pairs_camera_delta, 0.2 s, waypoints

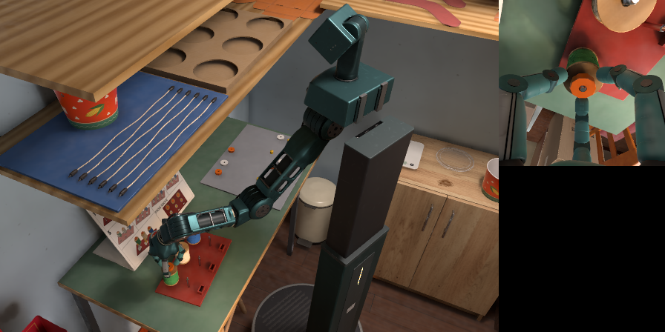R -273 337 1495, -1 75 66, 91 28 -31, 40, tips 0 -28 152, 25 14 152, -24 14 152. Base. Camera 2223, 1 -75 -66

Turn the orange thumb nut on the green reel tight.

position x=+0 y=+0 z=+0 rotation rx=+0.2 ry=-16.1 rz=-14.2 grip=-5 thumb thumb_x=+0 thumb_y=+4 thumb_z=+0 index index_x=-4 index_y=-2 index_z=+0 middle middle_x=-1 middle_y=+0 middle_z=+0 | base forward=+0 left=+0 turn_left=+0.0
